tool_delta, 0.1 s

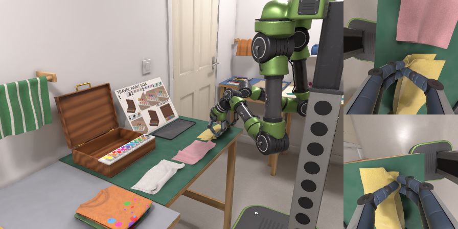R 340 605 1476, 0 100 0, 81 0 -59, 0, tips 0 -12 143, 12 0 145, -12 -1 145. L 237 604 1332, 0 100 0, -88 0 47, 0, tips 0 10 142, 12 0 145, -12 -1 146. Base. Camera 640, -1 34 94, 100 2 0

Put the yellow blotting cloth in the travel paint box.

R499491469500500500500t500523487i500481488m500481489 L500509469t500480488i500519488m500520487 B500500500
